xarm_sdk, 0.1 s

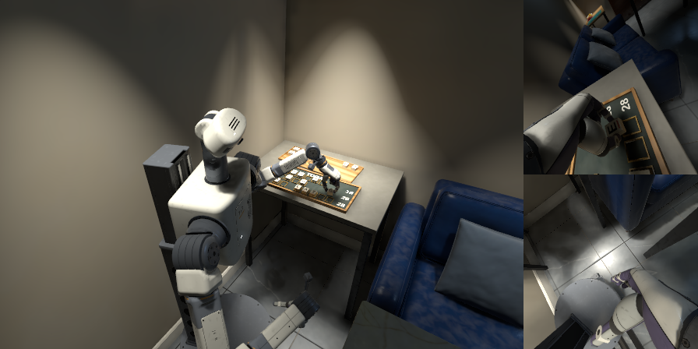R 285 -30 622, -74 26 -62, 68 25 -70, 96, tips 15 -12 123, 21 106 124, 4 106 125, -13 107 122, -28 104 102. L 406 520 822, 2 0 -100, -99 13 -2, 13, tips 15 -28 124, 16 -66 125, 7 -45 63, -10 -42 56, -22 -42 50. Base. Camera 371 -681 1672, -21 81 -54, 97 24 -2
right.set_servo_cartesian([285.4, -30.2, 622.3, -131.8, -21.1, 88.2])
right.set_gripper_position(850)
right.move_thumb(14.9, -12.0, 123.1)
right.move_index(21.1, 105.6, 124.2)
right.move_middle(3.9, 106.3, 125.3)
right.move_ring(-12.5, 106.7, 121.6)
right.move_little(-28.2, 104.4, 102.2)
left.set_servo_cartesian([406.3, 520.1, 822.3, -178.7, 0.4, -97.5])
left.set_gripper_position(111)
left.move_thumb(15.4, -28.0, 123.8)
left.move_index(15.7, -65.9, 125.0)
left.move_middle(6.6, -45.2, 62.6)
left.move_ring(-10.0, -42.1, 56.0)
left.move_little(-21.9, -41.8, 50.5)
base.move(0.0, 0.0, 0.0)

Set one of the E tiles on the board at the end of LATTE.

right.set_servo_cartesian([285.5, -30.2, 622.3, -131.8, -21.2, 88.2])
left.set_servo_cartesian([406.0, 500.0, 811.0, -178.9, 0.0, -106.2])
left.set_gripper_position(0)
left.move_thumb(16.3, -40.1, 120.7)
left.move_index(17.2, -53.7, 121.8)
left.move_middle(6.6, -44.8, 62.9)
left.move_ring(-10.1, -42.3, 55.9)
left.move_little(-21.4, -41.4, 50.7)
base.move(0.1, 0.0, 0.0)
